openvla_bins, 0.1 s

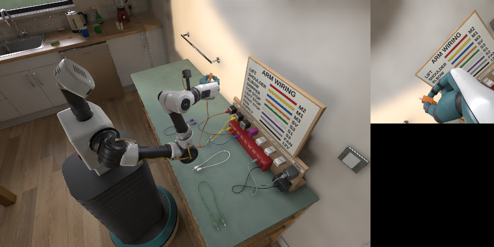R 108 -196 847, 13 -62 77, 99 12 -7, 1, tips 17 36 124, 16 58 125, 7 45 62, -10 43 55, -22 42 50. Base. Camera 1039, -6 -69 -72

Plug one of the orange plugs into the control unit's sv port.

119 125 133 124 109 120 0 128 130 127 128 126 127 128 128 128 128 128 128 128 128 128 128 128 128
